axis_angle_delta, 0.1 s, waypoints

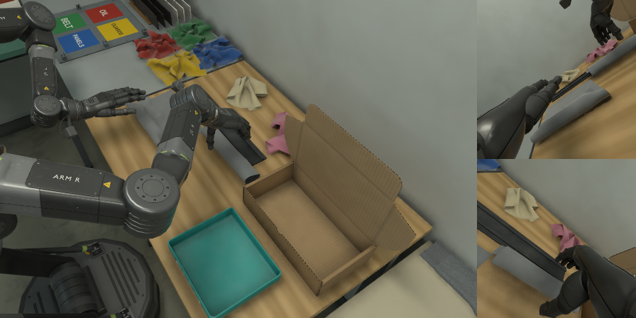R 578 -143 87, 0 0 -100, 100 3 0, 84, tips 15 -3 124, 21 96 126, 3 97 125, -13 97 122, -28 97 106. L 369 115 64, 50 1 -87, -87 -1 -50, 31, tips 64 -98 77, 26 -139 101, 5 -149 106, -17 -139 103, -39 -121 88. Base. Camera 211 -774 841, 36 55 -76, 84 -55 0

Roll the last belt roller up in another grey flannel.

right position: -0.1 -0.1 0.1; gripper: 8.4; thumb: 0.0 0.0 0.0; index: 0.0 0.0 0.0; middle: 0.0 0.0 0.0; ring: 0.0 0.1 0.0; little: 0.0 0.0 0.1
left position: 0.0 0.0 -0.4; rotation: 0.24 0.97 -0.04 0.4; gripper: 2.9; thumb: -0.9 -0.6 -0.3; index: 0.1 -0.5 -0.4; middle: 0.0 -0.5 -0.5; ring: -0.1 -0.4 -0.5; little: -0.1 0.0 -0.1
base: 0.0 0.0 0.0
